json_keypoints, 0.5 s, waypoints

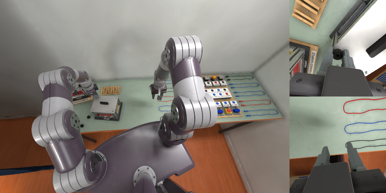R 328 -259 205, 0 1 -100, -25 -97 -1, 44. L 542 150 148, 0 0 -100, -100 -3 0, 25. Base. Camera 4 -26 885, 45 -19 -87, -39 -92 0
{"right": {"points": [328.1, -259.6, 325.3, 335.8, -227.8, 205.5, 319.5, -289.7, 205.1]}, "left": {"points": [542.5, 150.6, 267.9, 520.2, 149.5, 147.9, 564.7, 151.1, 147.9]}, "base": [0.0, 0.0, 0.000]}

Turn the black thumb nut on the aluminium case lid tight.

{"right": {"points": [328.2, -259.6, 325.3, 335.8, -228.0, 205.4, 319.6, -289.8, 205.1]}, "left": {"points": [542.0, 150.3, 266.8, 535.7, 165.6, 146.7, 549.0, 133.7, 146.9]}, "base": [0.0, -0.1, 0.000]}
